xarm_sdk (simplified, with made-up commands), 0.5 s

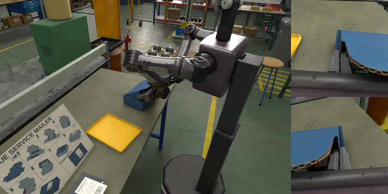R 480 -75 976, 86 5 -50, 5 -100 -2, 2. L 465 153 977, 86 6 -50, 7 -100 1, 2. Base. Camera -204 1014 1742, 48 -66 -58, -80 -60 3
right.set_servo_cartesian([480.1, -74.7, 976.4, -178.2, -59.7, 1.3])
right.set_gripper_position(17)
left.set_servo_cartesian([465.0, 152.7, 976.9, 179.0, -59.8, 5.0])
left.set_gripper_position(14)
base.move(0.0, 0.0, 0.0)

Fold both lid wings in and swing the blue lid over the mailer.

right.set_servo_cartesian([480.1, -75.2, 976.4, -178.2, -59.7, 1.0])
right.set_gripper_position(187)
left.set_servo_cartesian([465.1, 152.5, 976.4, 178.8, -59.7, 5.2])
left.set_gripper_position(27)
base.move(0.1, 0.0, 0.0)
